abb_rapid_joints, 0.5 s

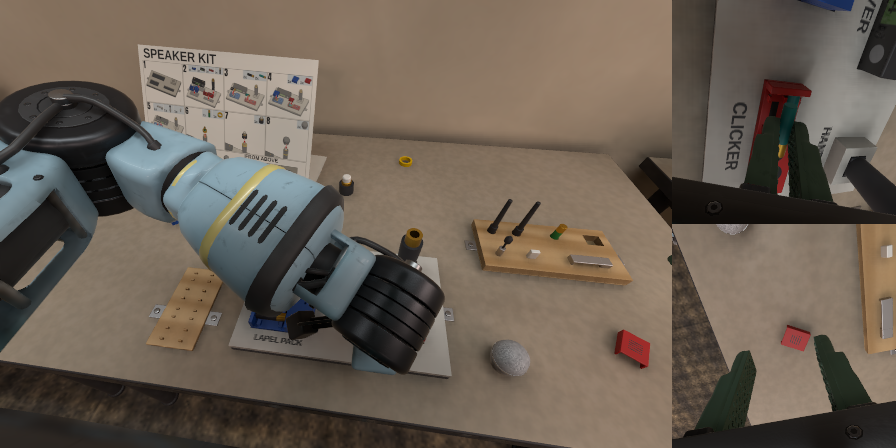R joints 129 73 -80 119 -79 104 -42, 416 -360 212, 1 0 -100, 100 1 1, 48. L joints 123 8 -103 121 67 -87 26, 388 -18 64, 36 0 -93, 93 0 36, 9. Torso joints 362. Base. Camera 208 10 480, 66 9 -75, 13 -99 0
T_ROB_R: MoveAbsJ [128.8,72.9,-79.9,119.4,-78.8,104.4,-42.3], vmax, fine, tool0;
T_ROB_R: g_MoveTo 47.7;
T_ROB_L: MoveAbsJ [123.3,8.0,-102.5,121.4,66.9,-87.0,26.0], vmax, fine, tool0;
T_ROB_L: g_MoveTo 9.2;
Set_torso [361.9];
Set_base [0.0,0.0,0.0];

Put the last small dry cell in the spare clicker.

T_ROB_R: MoveAbsJ [128.8,72.8,-79.9,119.5,-78.8,104.4,-42.3], vmax, fine, tool0;
T_ROB_L: MoveAbsJ [122.0,9.7,-102.7,122.7,64.3,-85.1,27.2], vmax, fine, tool0;
T_ROB_L: g_MoveTo 0.0;
Set_base [0.1,-0.1,0.0];
